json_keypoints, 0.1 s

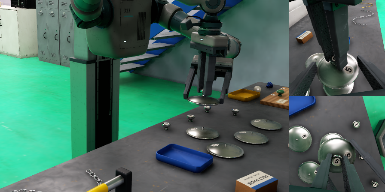R 678 -320 137, 0 0 -100, -87 49 0, 25. L 677 -318 116, 29 -82 -50, -94 -34 0, 97. Camera 1195 -1265 413, -60 76 -27, 78 63 4
{"right": {"points": [678.0, -319.8, 257.0, 697.4, -330.9, 137.0, 658.2, -308.8, 137.0]}, "left": {"points": [641.9, -220.2, 176.2, 621.6, -338.0, 116.6, 732.1, -298.3, 116.1]}}

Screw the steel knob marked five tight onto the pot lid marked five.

{"right": {"points": [677.7, -319.9, 257.5, 685.8, -337.4, 137.4, 669.0, -302.2, 137.5]}, "left": {"points": [641.8, -220.0, 176.3, 626.5, -336.2, 116.5, 727.8, -299.6, 116.6]}}
